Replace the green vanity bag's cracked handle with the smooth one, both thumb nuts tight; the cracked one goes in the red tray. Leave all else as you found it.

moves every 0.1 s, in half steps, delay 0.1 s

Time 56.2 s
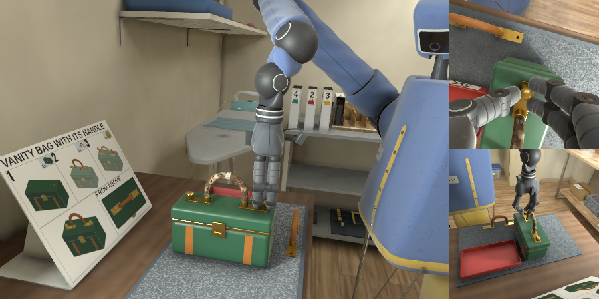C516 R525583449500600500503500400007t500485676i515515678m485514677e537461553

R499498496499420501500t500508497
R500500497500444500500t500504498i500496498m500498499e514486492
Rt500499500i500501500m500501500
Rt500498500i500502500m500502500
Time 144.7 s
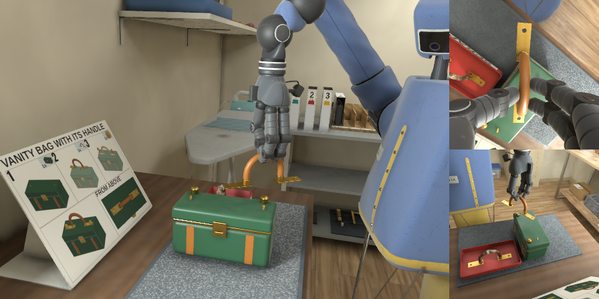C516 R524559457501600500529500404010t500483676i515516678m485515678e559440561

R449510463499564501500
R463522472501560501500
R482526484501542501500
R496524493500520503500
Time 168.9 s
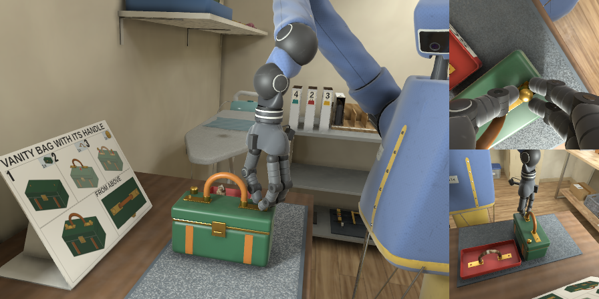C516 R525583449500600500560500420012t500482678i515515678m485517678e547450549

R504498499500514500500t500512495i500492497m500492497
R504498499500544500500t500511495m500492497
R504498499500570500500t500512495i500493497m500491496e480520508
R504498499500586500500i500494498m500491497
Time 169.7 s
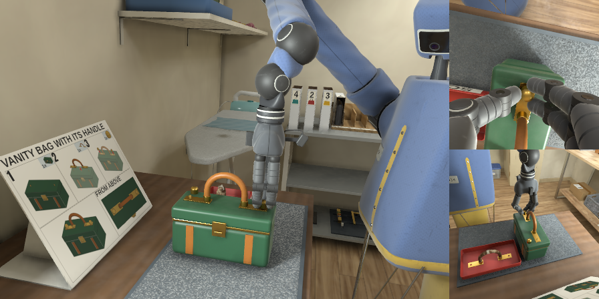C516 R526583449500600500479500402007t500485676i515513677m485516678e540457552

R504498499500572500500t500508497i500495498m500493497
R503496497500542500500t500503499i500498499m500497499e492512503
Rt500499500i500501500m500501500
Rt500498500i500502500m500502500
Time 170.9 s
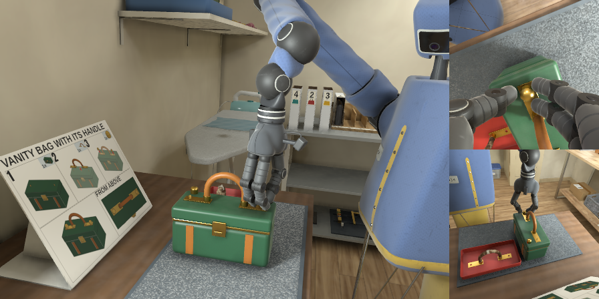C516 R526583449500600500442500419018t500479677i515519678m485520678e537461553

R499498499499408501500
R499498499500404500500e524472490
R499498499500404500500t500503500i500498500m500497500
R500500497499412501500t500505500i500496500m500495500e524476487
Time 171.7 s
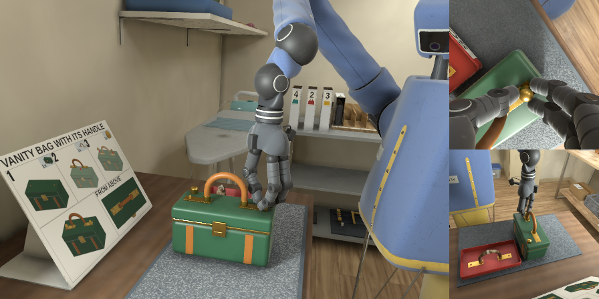C516 R525583449500600500558500419011t500482677i515516678m485516679e547450549

R501498499500502500500t500508496i500497498m500494497
R504498499500526500500t500513495i500494496m500491496
R504498499500556500500t500509497i500496498m500494497e484516507
R504498499500578500500m500494498
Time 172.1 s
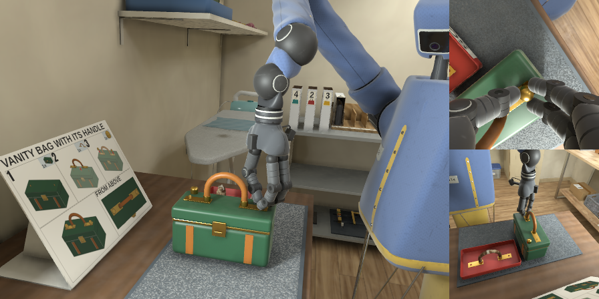C516 R525583449500600500553500415008t500484676i515514677m485514678e546451550

R504496499500590500500t500509497i500496499m500493498
R504498499501594499500t500510496i500494498m500491497e475528508
R504498499501594499500
R506498497500590500500i500493497m500490496
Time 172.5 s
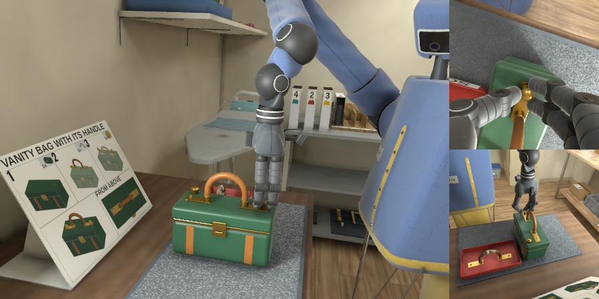C516 R526583449500600500490500401007t500485676i515515677m485515678e541456552

R504496499500582500500e480524506
R503496497501562499500t500505498i500496499m500495498
R503498497500530500500t500501500i500500501m500499500
R503498497500506500500t500499500i500502500m500502500
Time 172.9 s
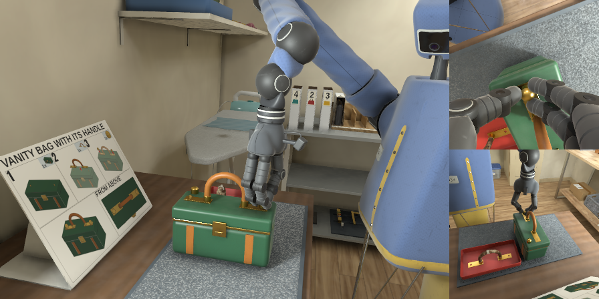C516 R526583449500600500435500424007t500485676i515514677m485514678e536462553

Rt500498500i500503500m500503500
R501498499501484501500t500497500i500504500m500504500
R500498500501454501500t500497500i500504500
R500498500500428500500e517478494
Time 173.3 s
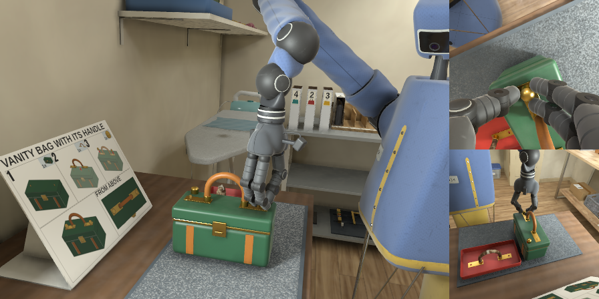C516 R526583449500600500436500423013t500482676i515517677m485518678e536461553

R499498499500412500500t500498500i500501500m500502500
R499498499499404501500t500498500e523474492
R499500499499404501500t500498500
R500498497500406500500t500505500i500496501m500494500e525474489
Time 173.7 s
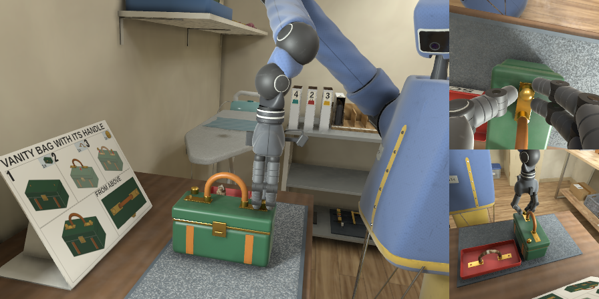C516 R526583449500600500495500400018t500480677i515520678m485520678e541456551

R500498497500416500500t500505500m500494500
R500498497500432500500t500505500i500496500m500494500
R501498499500462500500t500501499i500499499m500499499
R501498499t500505498i500497498m500496498
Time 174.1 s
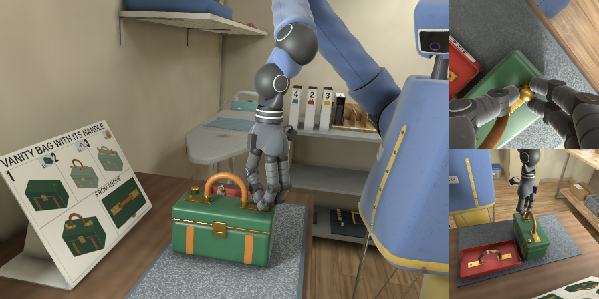C516 R525583449500600500556500417011t500483677i515516678m485516679e546451549

Rt500509496i500494498m500493497
R501498499500510500500t500511496i500493498m500492497
R504498499500538500500t500508497m500493498e490508504
R504498499500566500500t500507498i500496499m500494498
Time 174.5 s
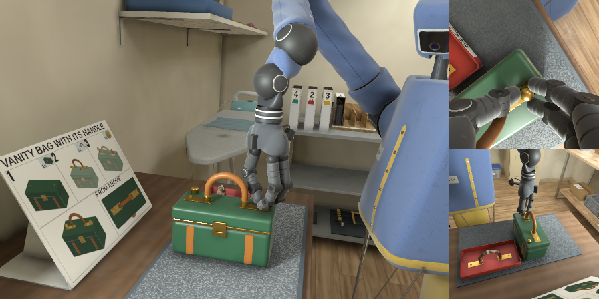C516 R525583449500600500557500418008t500484676i515514677m485515678e546451549

R504498499500584500500t500508497m500494498
R504498499500592500500t500509496i500495498m500493497e475528511
R504498499500594500500t500510496i500493498m500492497
R506498497501592499500i500493497e476528507
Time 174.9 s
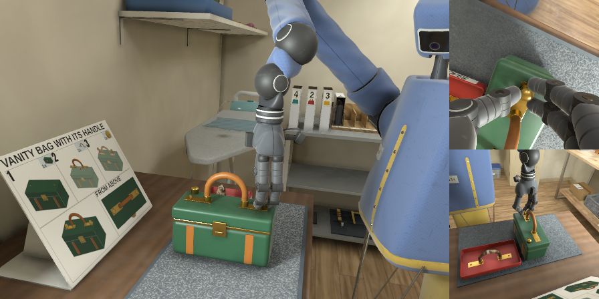C516 R526583449500600500501500400007t500485676i515514677m485515678e541455552

R506498497501586499500
R506498497500578500500t500508497i500494498m500493498
R503498497500550500500t500503499i500498499m500497499
Rt500499500i500501500m500501500
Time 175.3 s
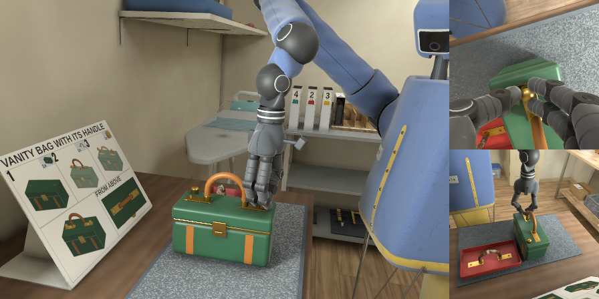C516 R526583449500600500439500421007t500485676i515514677m485515678e536462554

Rt500498500i500502500m500502500
R501498499501496501500t500497500i500503500m500503500
R501498499500472500500t500496500i500504500m500504500e510488496
R500498500500444500500
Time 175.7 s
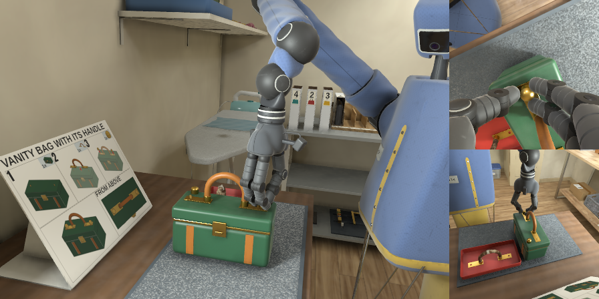C516 R526583449500600500434500425012t500482676i515516678m485517678e536462553

R500498500500422500500
R499498499500408500500t500499500i500502500e523474492
R499498499499404501500t500499500
R500498497499404501500t500501500i500500501m500499500e525472489
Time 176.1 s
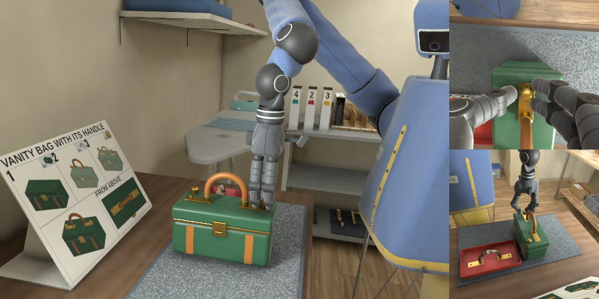C516 R526583449500600500484500401018t500479676i515519678m485520678e540457552

R499500499501410501500t500505500i500496500m500495500
R500498497501418501500i500496500
R500498497500444500500t500505500i500495500m500495500
R501496499500476500500t500501500i500499500m500499500
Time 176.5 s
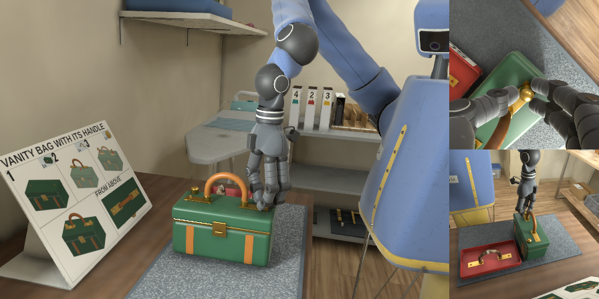C516 R525583449500600500551500414012t500482676i515517678m485517678e546451549

R501498499t500505498i500498499m500497498
Rt500509496i500495497m500493497
R503498500500520500500t500511495i500493497m500491496e497504506
R504498499500552500500t500508496i500495498m500493497
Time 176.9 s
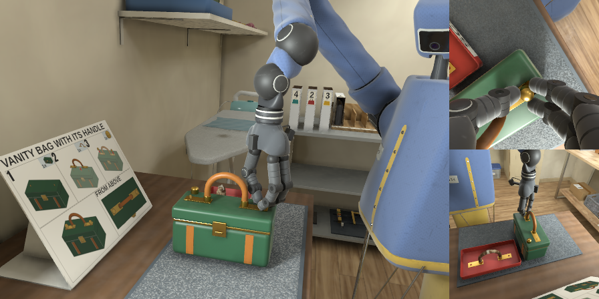C516 R525583449500600500560500420009t500484676i515515677m485515678e546451549

R504498499500576500500t500507497i500496499m500493498e477524514
R504496499500588500500t500508497i500495499m500493498
R504496499500592500500t500510496i500494498m500492497e472528514
R504498499500594500500m500491497
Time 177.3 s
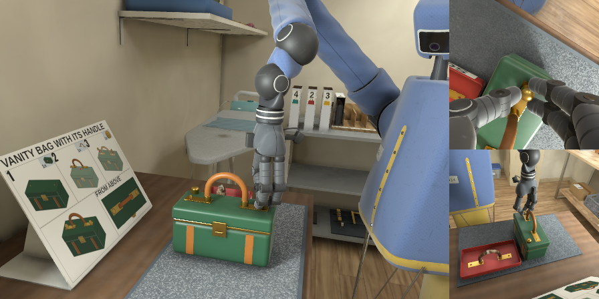C516 R526583449500600500511500401007t500485676i515515677m485515678e542455551

R504498499500592500500i500493498e475528508
R504498499500584500500
R504498499500568500500t500506498i500495498m500494498
R503498497501536499500t500501499i500499499m500499499
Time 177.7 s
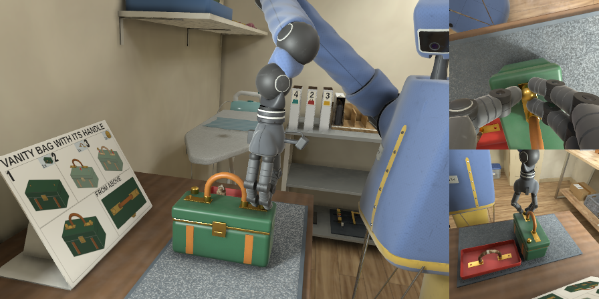C516 R526583449500600500445500416006t500486675i515514678m485515678e537461553

Rt500499500i500501500m500501500e500500497
Rt500498500i500503500m500503500
Rt500497500i500504500m500504500
R501498499t500497500
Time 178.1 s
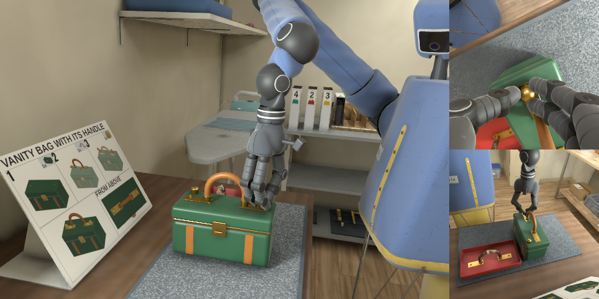C516 R527583449500600500433500426010t500484676i515516678m485516678e536462553

Ri500503500
R501498499500490500500i500501500m500501500
R501498499499462501500t500498500i500501500m500501500
R500498500499434501500e514482497
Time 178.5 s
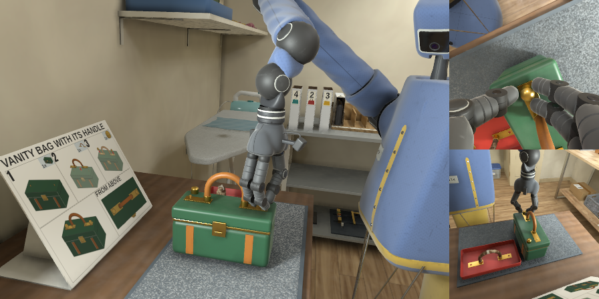C516 R526583449500600500435500424016t500481676i515519677m485519678e536462553

R500498500500416500500t500498500
R500498497500406500500e524474490
R499500499501402501500t500499501i500501501
R499498499500404503500t500503501i500497501m500496500e525474489
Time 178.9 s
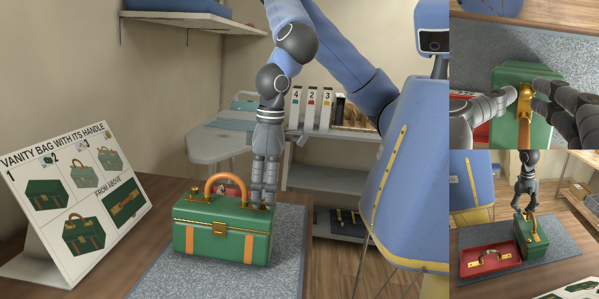C516 R526583449500600500490500400019t500479676i515520677m485520678e541456552

R499498499499414501500i500496500m500495500
R500498497500426500500t500505500i500495500e518482490
R500498497500456500500t500502500i500498500m500499500
R503498497500486500500t500503499i500498499m500498499
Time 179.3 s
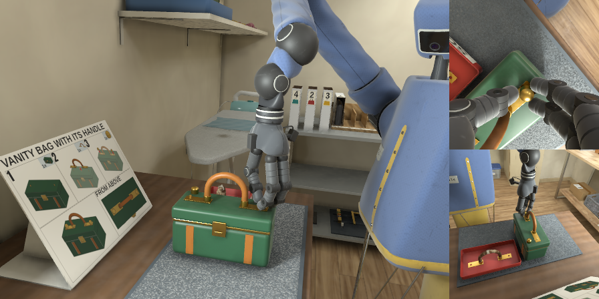C516 R525583449500600500554500416012t500482677i515517678m485517678e546451549

Rt500507497i500496498m500496498
R501498499500506500500t500506497
R503498500500532500500
R504498499500562500500t500506498i500496499m500496499e482518510
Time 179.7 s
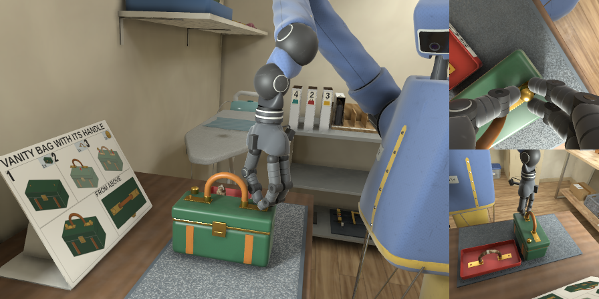C516 R525583449500600500558500419009t500484676i515515677m485516677e546451549

R504498499500582500500t500506497m500495498
R504498499500590500500t500508497i500495498m500493498e473526510
R504498499501592499500t500509496i500495498m500493497
R506498497501594499500e475530508
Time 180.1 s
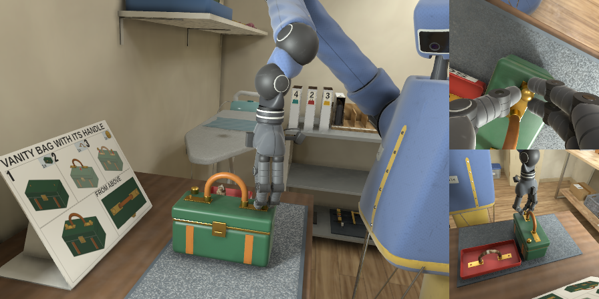C516 R526583449500600500504500400008t500484676i515514677m485515677e542455552

R506498497500588500500t500509497i500493498m500492498
R504498499500580500500t500508497m500493498e479524507
R503498497500556500500t500504499i500497499m500496499
R503498497500522500500t500499500i500500499m500500499
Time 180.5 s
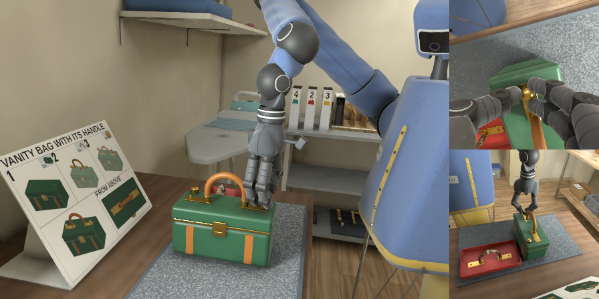C516 R526583449500600500440500420006t500486675i515514677m485515678e537461553

Rt500498500i500502500m500502500
Rt500497500i500503500m500503500
R501500499500480500500i500503500
R500500500500448500500
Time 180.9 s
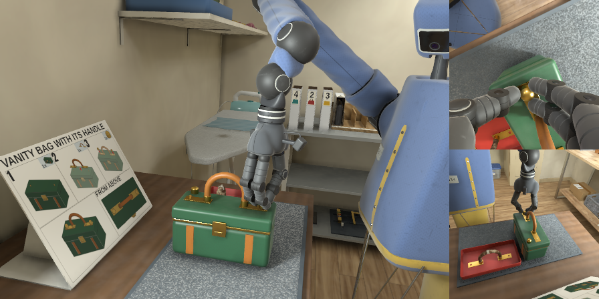C516 R527583449500600500433500426011t500483676i515515677m485517678e536462554

R500498500501424501500e520478492
R500498500501410501500
R500496497500404500500e524472490
R499498499500404500500
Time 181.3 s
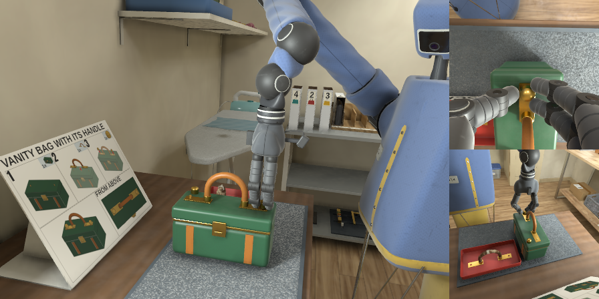C516 R526583449500600500480500402014t500482676i515518677m485518678e540458552

R499498499499408501500t500503501i500497501m500501501e525474489
R499500499499416501500
R500498497500438500500t500503500i500496500m500501500
R500498497500470500500t500501499i500500499m500498499
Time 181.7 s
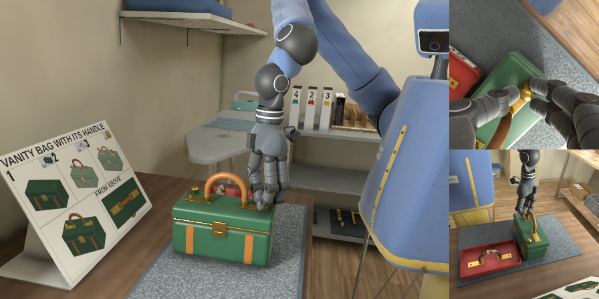C516 R525583449500600500548500412012t500483677i515516678m485519678e545451550

Rt500505497i500498498m500495498
Rt500507497i500496498m500493498
R503498497500514500500t500504498i500498499m500497499
R504498499500544500500t500504498i500497499m500497499e490512504
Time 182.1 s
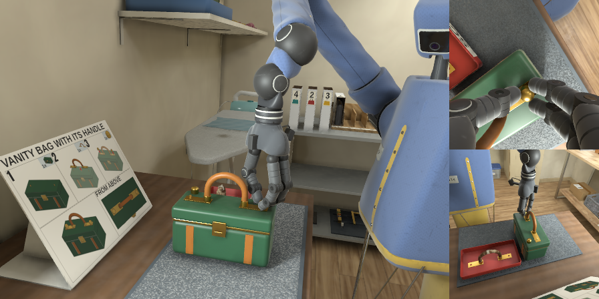C516 R525583449500600500559500419009t500484676i515515677m485517677e546451549

R504498499500570500500t500505498i500497499m500496499
R504498499500586500500t500507498i500496499
R504498499501594499500t500508497i500495498m500494498e473528510
R504498499501594499500t500509496i500495498m500493497
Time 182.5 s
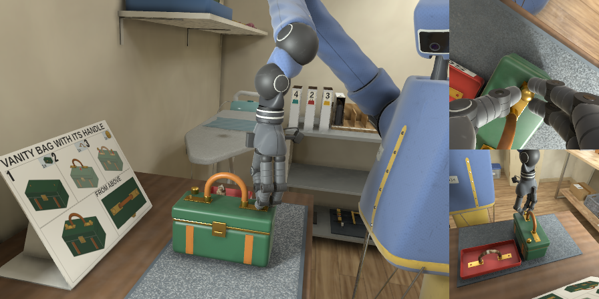C516 R526583449500600499515499401008t500485676i515514677m485516677e542455552

R506498497500592500500i500494498e476528507
R503498497500586500500m500492498
R503498497501574499500t500506498i500495499m500494499
R503498497500542500500t500502500i500498500m500498500
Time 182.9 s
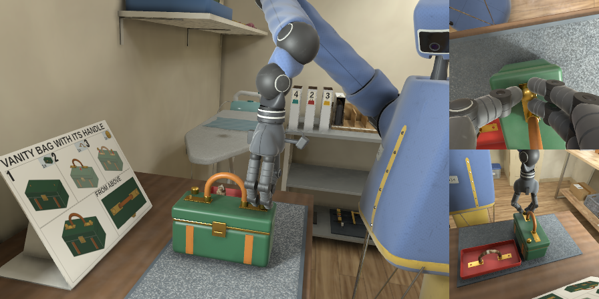C516 R526583449500600500448500415006t500486675i515514677m485516677e537461553

Rt500499500i500501500m500501500
Rt500498500i500503500m500503500
R501500499501494499500t500497499i500504499m500504499
R500500500501468499500e510486493
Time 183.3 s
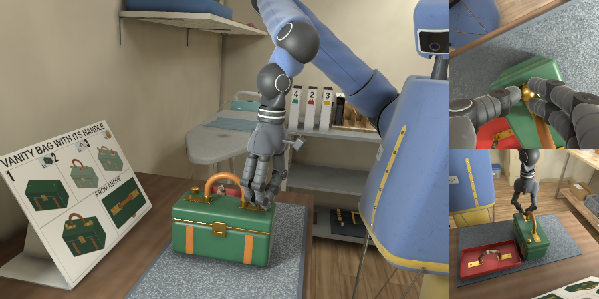C516 R527583449500600500433500426009t500484676i515515677m485517678e535463554

R500498500501438501500t500498500i500502500
R500498500500418503500m500499500
R499498499499406501500e523476494
R499498499500404500500t500498501i500501501m500499501
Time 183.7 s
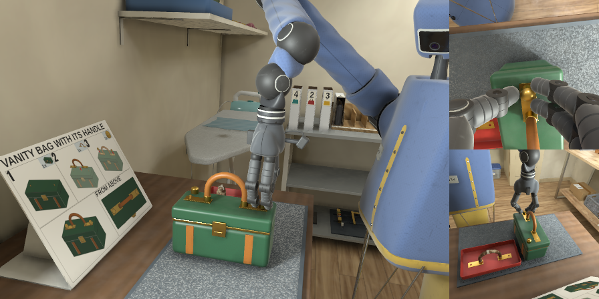C516 R526583449500600500469500405014t500482675i515518677m485520677e539459552

R500498497500404500500t500499501i500500501m500501501e525474489
R500500497500410500500t500502501i500497501m500497501
R500498497499422501500t500503501
R500498497500452500500t500504500i500495500m500496500
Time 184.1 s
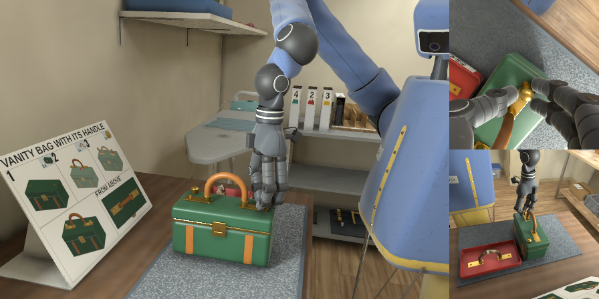C516 R526583449500600500540500408015t500481676i515518678m485519678e545452550

R501498499500482500500t500501500i500499500m500499500e506492494
R501498499t500505498i500497499m500497499
Rt500506497i500497498m500496498
R503500500500526500500t500504498
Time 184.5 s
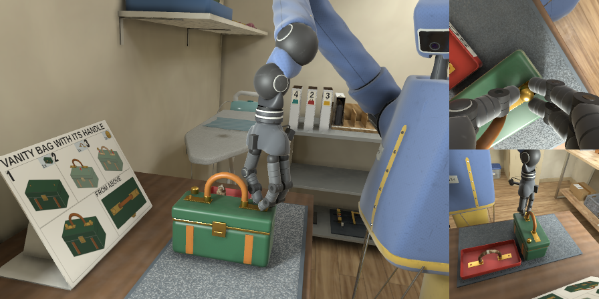C516 R525583449500600500559500420010t500483677i515515678m485517678e547450549

R503498500500558500500t500506498i500496499m500495498
R504498499500578500500t500506498m500494498e477524511
R504498499500588500500t500507497i500495499m500493498
R504498499501594499500t500508497i500494498m500493498e475528508
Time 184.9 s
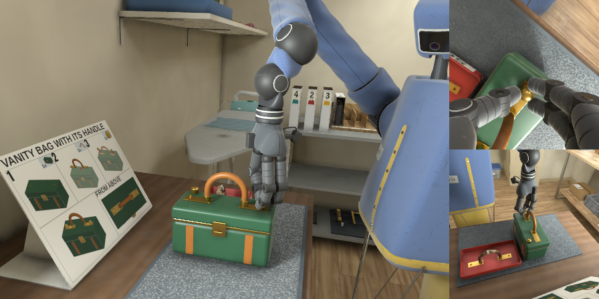C516 R526583449500600500526500403008t500485676i515514678m485516678e543454551

R504498499501594499500t500509496m500492497
R506498497500590500500t500510496i500493497m500491497
R504498499500582500500e479526507
R504498499500562500500t500505498i500496498m500495498
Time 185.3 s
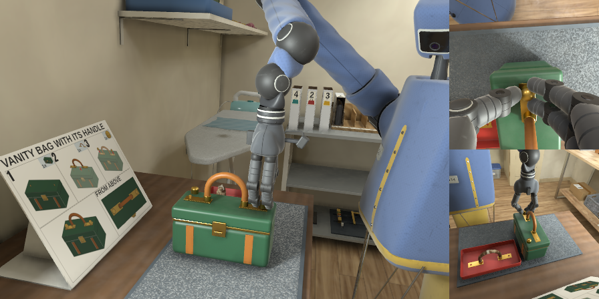C516 R526583449500600500456500410006t500485676i515513678m485515678e537460553

R503498497500530500500t500501500i500499500m500499500
Rt500498500i500502500m500502500
Rt500497500i500503500m500503500
Rt500496500i500504500m500504500
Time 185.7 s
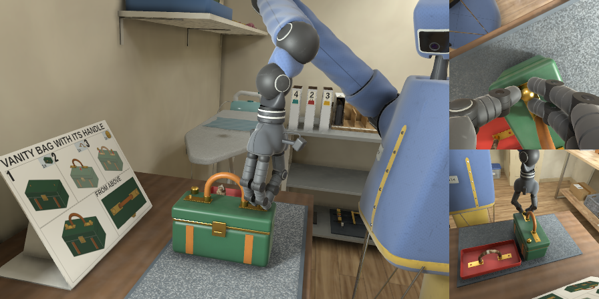C516 R526583449500600500433500426009t500484676i515514678m485516678e535462554

Rt500497500i500504500
Rm500503500
R501498499500486500500t500499500i500503500m500501500
R500498500501456501500t500498500
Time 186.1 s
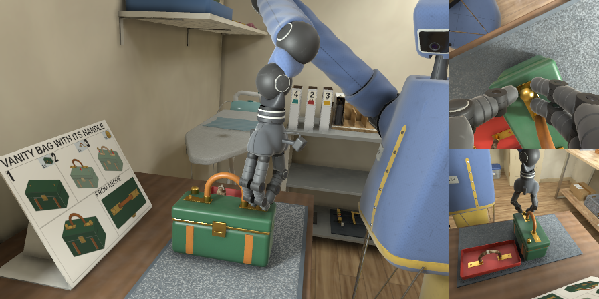C516 R526583449500600500433500426016t500480676i515518678m485520678e536462554

R500498500501428501500e520478492
R501498499500412500500
R499498499500406500500e523472492
R497500500500404500500
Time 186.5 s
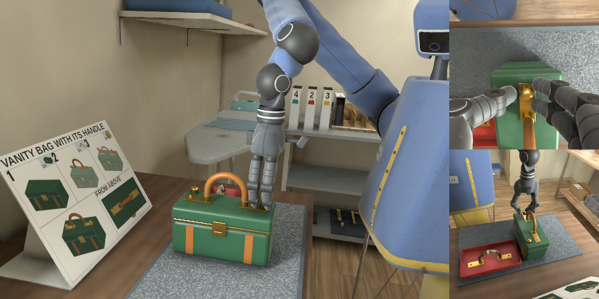C516 R526583449500600500476500403019t500479676i515520678m485520678e539458552

R499498499500406500500t500504500i500496500m500496500e525474489
R500498497499414501500
R500496497499432501500t500504500i500496500m500496500
R500498497500464500500t500504500i500496500m500496500
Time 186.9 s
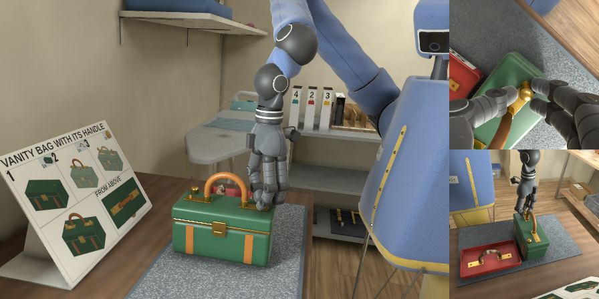C516 R525583449500600500545500411014t500481676i515518678m485518678e545452550

Rt500501500i500499500m500499500
R501500499501498501500t500505498i500497499m500496499
R503500500501508501500t500507497i500496498m500495498
R504500499500538500500i500495498e489510506
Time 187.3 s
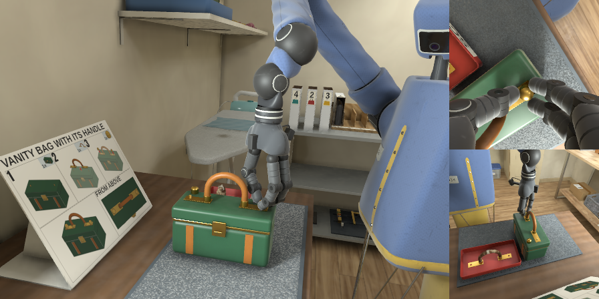C516 R525583449500600500560500420010t500483676i515515678m485516678e546451549

R504498499500568500500t500507498m500494498
R504498499500584500500t500508497i500496499m500494498e475526511
R504500499500592500500t500509497i500495499m500493498
R506498497500594500500t500510496i500494498m500492497e472530511
